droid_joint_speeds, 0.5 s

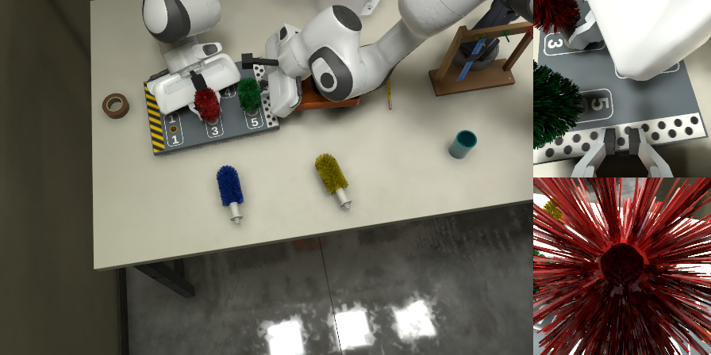R joints -75 54 58 136 40 22 43, 552 -358 49, 30 79 -53, 94 -35 0, 26. L joints 79 57 -23 94 -32 -4 -119, 415 -309 41, 45 -42 -78, -68 -73 0, 14. Camera 826 150 1013, -23 -29 -93, -68 73 -6

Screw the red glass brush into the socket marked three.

[-0.04, -0.04, -0.01, 0.01, -0.01, 0.05, 0.00, 0.50, 0.01, -0.06, -0.01, 0.04, -0.01, 0.03, 0.01, 0.32]
